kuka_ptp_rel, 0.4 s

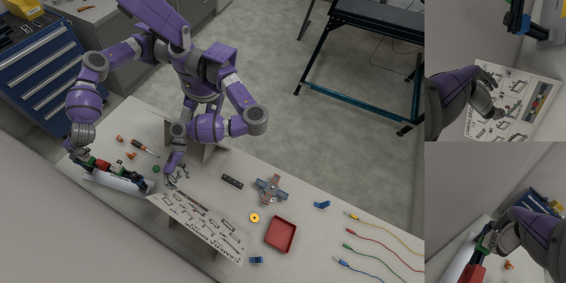R joints 128 6 -122 52 -92 95 -61, 638 -145 256, 1 -1 -100, 21 -98 1, 24, tips 15 27 124, 24 67 125, 6 67 125, -10 43 55. L joints 118 60 -105 125 34 -80 42, 516 277 222, 20 59 -78, -95 32 0, 53, tips 15 -12 124, 23 -81 125, 6 -81 125, -10 -40 66. Torso joints 461. Base. Camera 725 544 1063, -45 -25 -85, -50 87 1

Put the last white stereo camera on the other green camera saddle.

R: PTP_REL {A1 -1.20, A2 -0.96, A3 -0.29, A4 -1.95, A5 -0.08, A6 0.14, A7 -0.55}
R: GRIP(9.5)
L: GRIP(53.4)
